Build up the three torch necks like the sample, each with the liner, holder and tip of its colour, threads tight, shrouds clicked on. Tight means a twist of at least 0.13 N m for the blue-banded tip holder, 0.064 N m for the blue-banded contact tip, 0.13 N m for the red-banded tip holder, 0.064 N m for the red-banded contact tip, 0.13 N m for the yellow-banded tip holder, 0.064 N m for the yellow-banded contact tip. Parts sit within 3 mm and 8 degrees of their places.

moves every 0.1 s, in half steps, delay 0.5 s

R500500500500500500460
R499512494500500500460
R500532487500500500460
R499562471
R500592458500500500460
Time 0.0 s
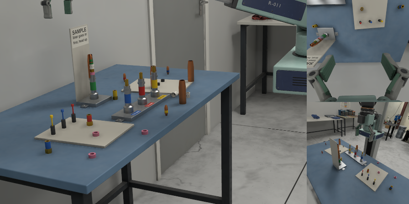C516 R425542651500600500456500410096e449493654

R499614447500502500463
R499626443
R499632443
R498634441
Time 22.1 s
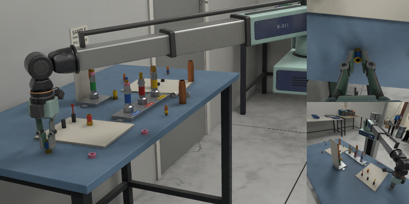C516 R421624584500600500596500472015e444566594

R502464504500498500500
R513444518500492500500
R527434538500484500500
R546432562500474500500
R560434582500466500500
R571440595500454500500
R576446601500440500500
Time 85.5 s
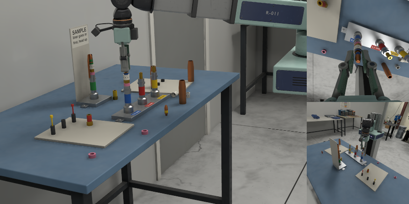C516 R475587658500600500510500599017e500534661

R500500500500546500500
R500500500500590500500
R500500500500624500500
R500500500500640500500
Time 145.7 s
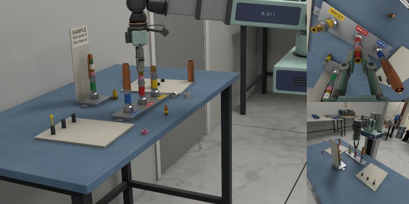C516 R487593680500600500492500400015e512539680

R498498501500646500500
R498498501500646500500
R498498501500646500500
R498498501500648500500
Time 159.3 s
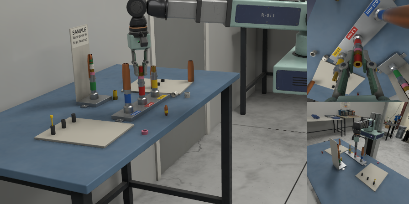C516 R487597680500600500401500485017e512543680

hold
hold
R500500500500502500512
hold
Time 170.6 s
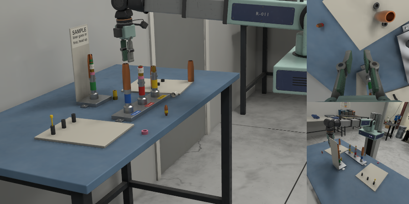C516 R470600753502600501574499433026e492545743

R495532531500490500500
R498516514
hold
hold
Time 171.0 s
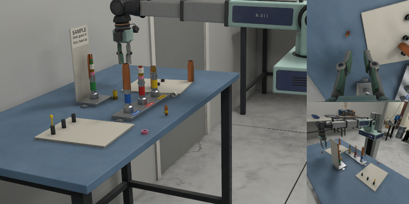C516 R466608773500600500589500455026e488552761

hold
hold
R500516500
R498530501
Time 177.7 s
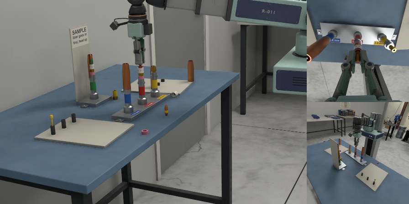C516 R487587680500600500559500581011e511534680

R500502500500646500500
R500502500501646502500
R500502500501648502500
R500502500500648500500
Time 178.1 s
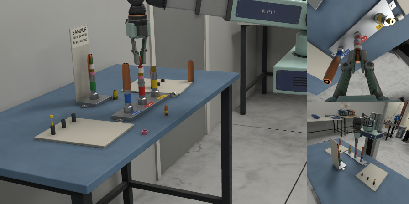C516 R487587680500600500598500522011e511534680

R500502500500648500500
R500502500500646500500
R500502500500646500500
R500502500500646500500
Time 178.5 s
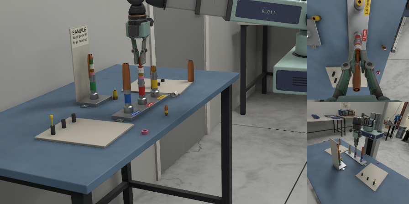C516 R487587680500600500582500443011e511534680

R500500500500648500500
R500500500500648500500
R500500500500648500500
R500500500500646500500
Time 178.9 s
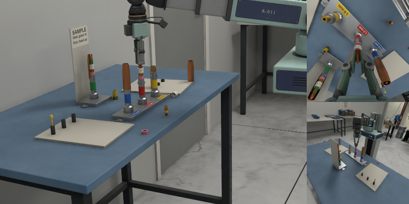C516 R487587680500600500503500400011e511534680

R500500500500646500500
R500500500500646500500
R500500500500646500500
R500500500500646500500
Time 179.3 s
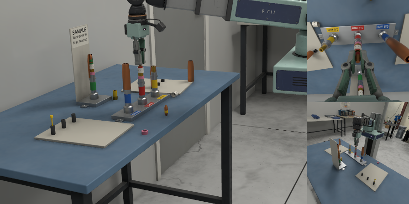C516 R487587680500600500435500424011e511534680

R500500500502646499500
R500500500502646499500
R500500500502648499500
R500500500500640500500
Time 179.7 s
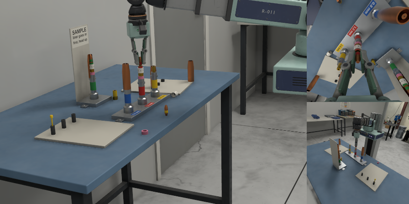C516 R487587680500600500400500496011e511534680

R500500500501602502500
hold
hold
hold
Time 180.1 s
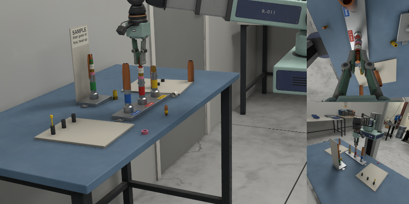C516 R487587680500600500429500571011e511534680

R500500500500502500500
hold
hold
R500500500500500500510
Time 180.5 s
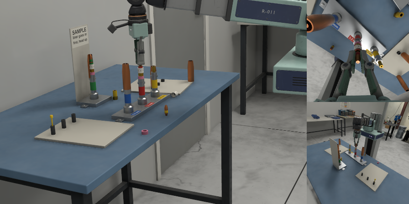C516 R487587680500600500475500597011e511534680

R500500500500500500508
hold
hold
hold
hold
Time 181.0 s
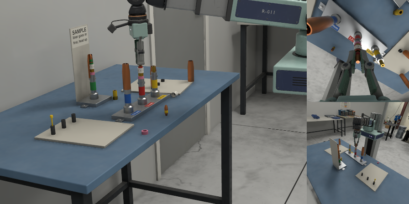C516 R487587680500600500477500597011e511534680

R500500500500476500500
R500500500500432500500
R500500500500390500500
R500500500500366500500
R500500500500358500500
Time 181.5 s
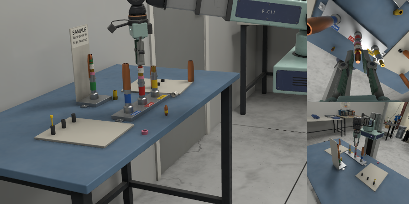C516 R487587680500600500477500597019e511534680

R500500500500354500500
R500500500500354500500
R500500500500354500500
R500500500500354500500
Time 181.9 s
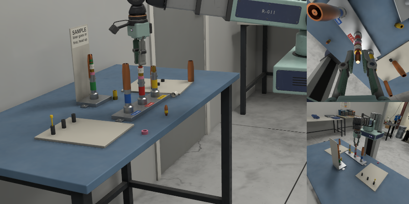C516 R487587680500600500434500575019e511534680

R500500500500354500500
R500500500500352500500
R500500500500352500500
R500500500502352499500
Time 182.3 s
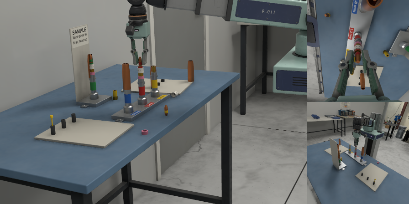C516 R487587680500600500400500492019e512534680

R500500500502354499500
R499500498502354499500
R500500500499354498500
R500500500499354498500
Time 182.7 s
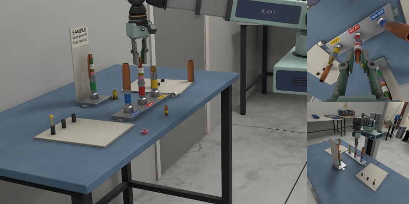C516 R487587680500600500431500428019e512534680

R500500500499354498500
R500500500500352500500
R500500500500352500500
R500500500500352500500
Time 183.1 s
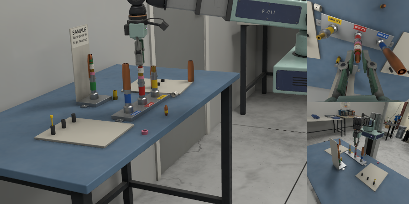C516 R487587680500600500517500401019e511534680

R500500500500354500500
R500500500500354500500
R500500500500354500500
R500500500500354500500
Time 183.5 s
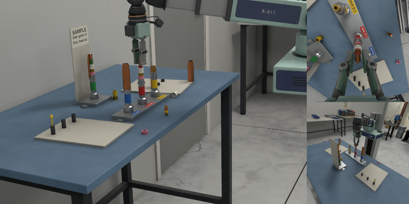C516 R487587680500600500578500438019e511534680

R500500500500354500500
R500500500500352500500
R500500500500352500500
R500500500500378500500
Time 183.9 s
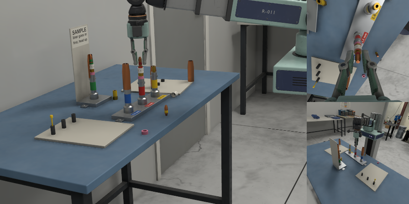C516 R487587680500600500599500515019e511534680

R500500500500422500500
hold
hold
R500500500500496500481
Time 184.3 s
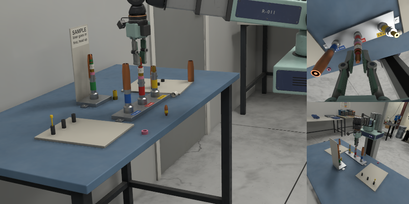C516 R487587680500600500555500583019e511534680

hold
hold
hold
hold
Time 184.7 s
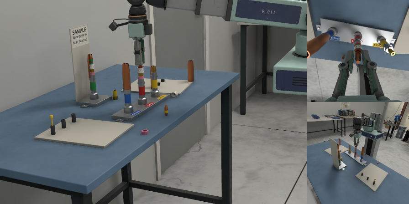C516 R487587680500600500524500597019e511534680

hold
R500500500500526500500
R500500500500570500500
R500500500500610500500
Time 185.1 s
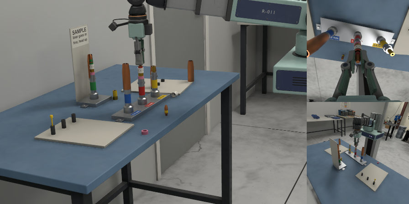C516 R487587680500600500523500597011e512534680

R500500500500634500500
R500500500500642500500
R500500500500646500500
R500500500500646500500
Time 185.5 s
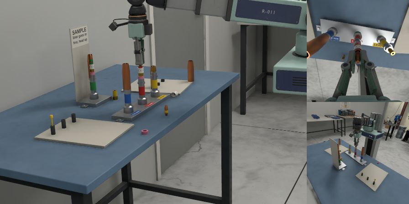C516 R487587680500600500544500590011e511534680

R500500500500646500500
R500500500500646500500
R500500500500648500500
R500500500500648500500
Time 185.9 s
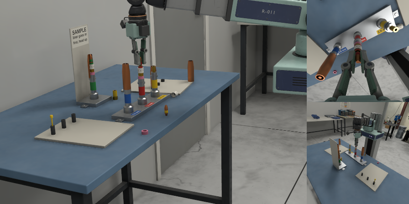C516 R487587680500600500595500532011e511534680

R500500500500648500500
R500500500500646500500
R500500500500646500500
R500498500500646500500
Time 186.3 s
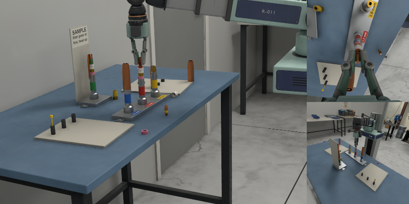C516 R487587680500600500587500451011e511534680

R500498500502648499500
R500498500502648499500
R500498500502648499500
R500498500501646502500
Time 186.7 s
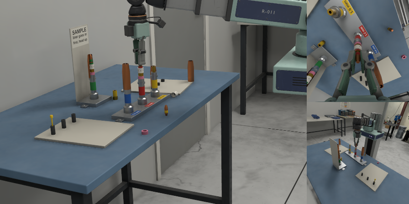C516 R487587680500600500523500403011e511534680

R500498500501646502500
R500498500501646502500
R500498500500646500500
R500498500500646500500
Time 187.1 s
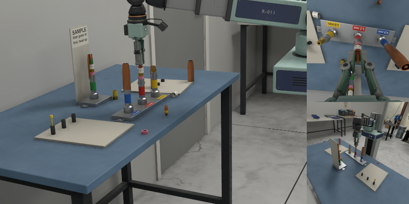C516 R487587680500600500452500412011e511534680

R500498500500648500500
R500498500500648500500
R500498500500648500500
R500498500500646500500
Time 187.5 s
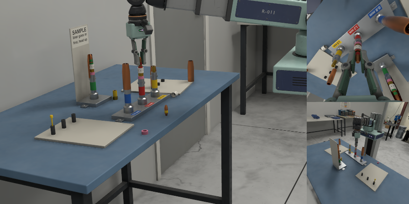C516 R487587680500600500403500475011e511534680

R500498500500646500500
R500498500500622500500
R500498500500578500500
hold
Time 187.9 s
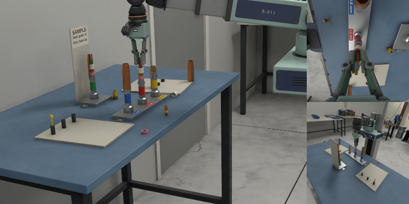C516 R487587680500600500417500555011e511534680

hold
hold
hold
R500498500500500500510
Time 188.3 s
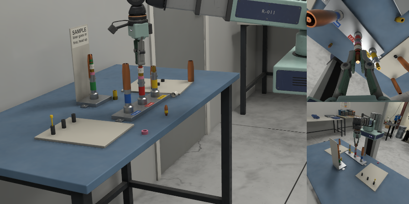C516 R487587680500600500474500597011e511534680

R500498500500500500508
hold
hold
R500500500500492500500
R500500500500454500500
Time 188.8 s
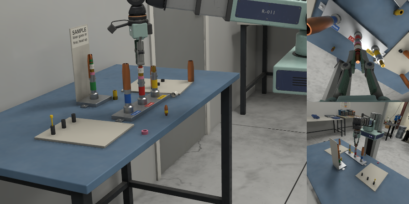C516 R487587680500600500477500597011e511534680

R500500500500410500500
R500500500500376500500
R500500500500362500500
R500500500500356500500
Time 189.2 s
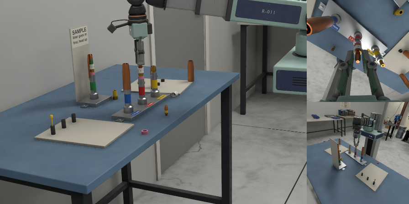C516 R487587680500600500477500597019e511534680

R500500500500354500500
R500500500500352500500
R500500500500352500500
R500500500500354500500
